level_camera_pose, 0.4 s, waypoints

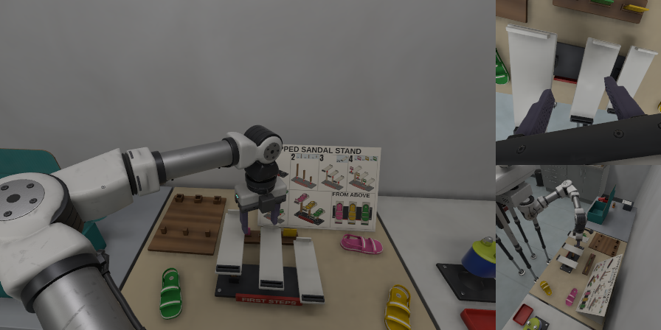R 30 452 412, 1 100 -2, 93 0 36, 69. Base. Camera 672, 0 56 83, 100 0 0
R507613353501600498593500536069 B500500500

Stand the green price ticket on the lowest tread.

R515616366501600499577500563069
